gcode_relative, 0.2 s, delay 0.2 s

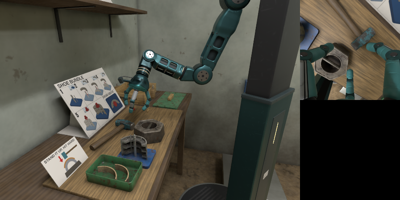R 316 372 149, 14 23 -96, 67 -74 -8, 85, tips 0 -50 152, 44 25 153, -45 26 152. Base. Camera -413 839 501, 74 -58 -35, -62 -79 -2

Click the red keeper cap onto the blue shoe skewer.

G91 G1 X29.4 Y-17.0 Z-3.9 A0.8 B0.9 C-8.3 S84.8
